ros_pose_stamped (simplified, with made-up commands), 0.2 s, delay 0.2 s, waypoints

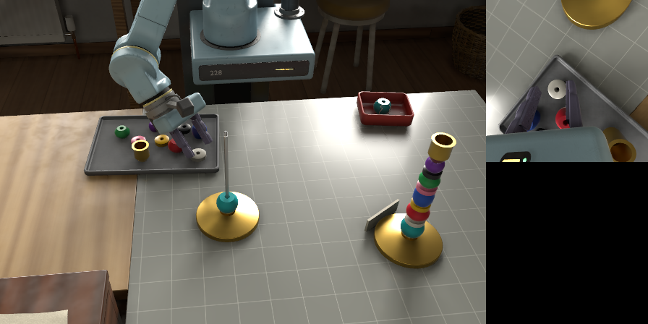R 567 -119 35, 41 46 -79, 74 -68 0, 42. Camera 1293 -91 656, -74 8 -67, 10 100 0
pose: {position: {x: 0.5670, y: -0.1189, z: 0.0348}, orientation: {x: -0.866, y: -0.380, z: -0.297, w: 0.133}}
gripper: {position: 0.0422}

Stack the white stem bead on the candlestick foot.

pose: {position: {x: 0.5648, y: -0.1180, z: 0.0232}, orientation: {x: -0.868, y: -0.376, z: -0.297, w: 0.131}}
